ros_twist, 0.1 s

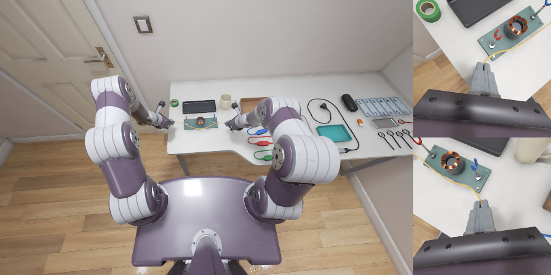R 513 -131 109, 45 39 -81, 65 -76 0, 2. L 529 205 107, 44 -39 -81, -66 -75 1, 2. Camera 7 0 858, 48 -1 -88, -1 -100 0

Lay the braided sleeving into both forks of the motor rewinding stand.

right_twist: {linear: {x: 0.149, y: -0.047, z: 0.074}, angular: {x: 0.04, y: -0.04, z: 0.22}}
right_gripper: {position: 0.000}
left_twist: {linear: {x: 0.063, y: 0.069, z: 0.073}, angular: {x: 0.00, y: 0.00, z: 0.00}}
left_gripper: {position: 0.000}
